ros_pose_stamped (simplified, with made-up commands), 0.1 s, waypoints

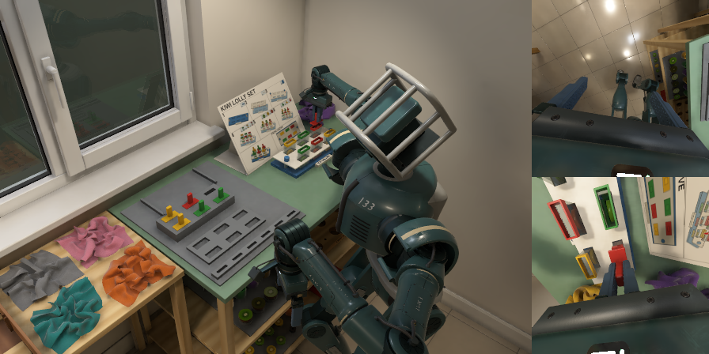R -50 -784 134, 0 -1 -100, 55 -84 1, 11. L 362 206 249, 0 0 -100, 0 -100 0, 110. Base. Camera 584 872 1136, -19 -78 -60, -97 24 0
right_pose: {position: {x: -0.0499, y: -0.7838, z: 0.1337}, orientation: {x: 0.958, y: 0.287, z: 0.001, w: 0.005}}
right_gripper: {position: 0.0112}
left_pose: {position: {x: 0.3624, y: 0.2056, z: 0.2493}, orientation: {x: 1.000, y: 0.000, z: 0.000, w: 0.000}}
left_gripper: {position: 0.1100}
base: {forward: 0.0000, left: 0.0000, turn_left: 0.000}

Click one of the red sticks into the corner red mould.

right_pose: {position: {x: -0.0500, y: -0.7838, z: 0.1199}, orientation: {x: 0.957, y: 0.291, z: 0.003, w: 0.001}}
right_gripper: {position: 0.0000}
left_pose: {position: {x: 0.3624, y: 0.2055, z: 0.2492}, orientation: {x: 1.000, y: 0.000, z: 0.000, w: 0.000}}
base: {forward: 0.0002, left: 0.0003, turn_left: 0.001}
